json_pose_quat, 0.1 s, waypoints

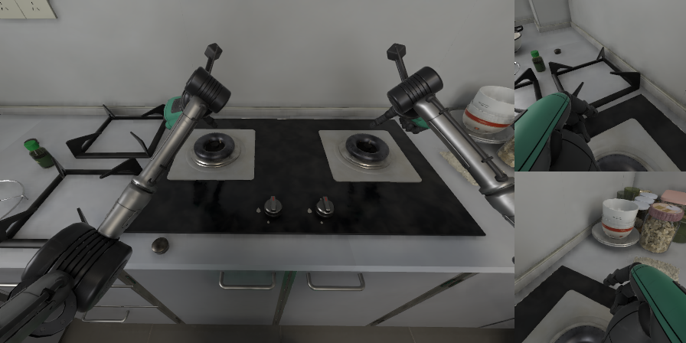R 678 -368 108, 54 5 -84, 18 -98 6, 71, tips 15 -12 123, 15 106 124, 7 44 74, -10 40 66, -21 39 60. L 679 174 107, 54 -7 -84, -18 -98 -4, 70, tips 15 12 123, 15 -101 125, 7 -44 74, -10 -41 66, -21 -39 59. Base. Head 0 35. Camera 170 0 433, 70 0 -71, 0 -100 0
{"right": {"position": [0.678, -0.368, 0.108], "rotation": [0.002, 0.955, 0.093, 0.281], "gripper": 0.071, "thumb": [0.015, -0.012, 0.123], "index": [0.015, 0.106, 0.124], "middle": [0.007, 0.044, 0.074], "ring": [-0.010, 0.040, 0.066], "little": [-0.021, 0.039, 0.060]}, "left": {"position": [0.679, 0.174, 0.107], "rotation": [0.008, 0.954, -0.091, 0.285], "gripper": 0.070, "thumb": [0.015, 0.012, 0.123], "index": [0.015, -0.101, 0.125], "middle": [0.007, -0.044, 0.074], "ring": [-0.010, -0.041, 0.066], "little": [-0.021, -0.039, 0.059]}, "base": [0.000, 0.000, 0.000], "head": [0.000, 0.604]}

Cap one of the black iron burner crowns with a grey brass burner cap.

{"right": {"position": [0.679, -0.368, 0.108], "rotation": [-0.004, 0.955, 0.090, 0.283], "gripper": 0.072, "thumb": [0.015, -0.012, 0.124], "middle": [0.007, 0.044, 0.072], "little": [-0.021, 0.039, 0.059]}, "left": {"rotation": [0.012, 0.954, -0.090, 0.286], "index": [0.015, -0.106, 0.123], "ring": [-0.010, -0.041, 0.065], "little": [-0.021, -0.039, 0.060]}, "base": [0.000, 0.002, 0.000], "head": [-0.001, 0.603]}
